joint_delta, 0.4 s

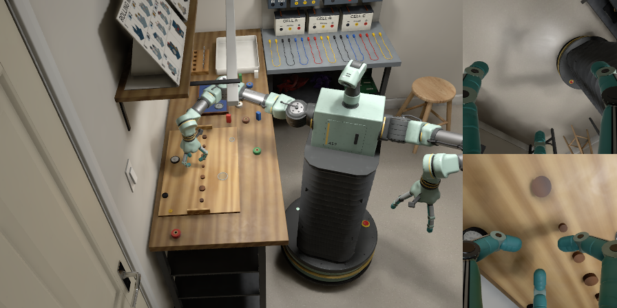R joints 68 106 -72 93 -117 104 87, 246 -664 55, 0 -1 -100, 66 75 -1, 52, tips 0 -34 135, 30 17 135, -29 17 135. L joints 128 58 -106 113 -107 120 -77, 403 304 213, 0 0 -100, 0 -100 0, 142, tips 0 82 147, 71 -41 147, -71 -41 147. Torso joints 268. Base. Camera 1453 28 1451, -66 -27 -71, -32 95 -6

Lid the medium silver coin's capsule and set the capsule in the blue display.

R541487492728476522729501t500501500i500500499m500500499 B500500500
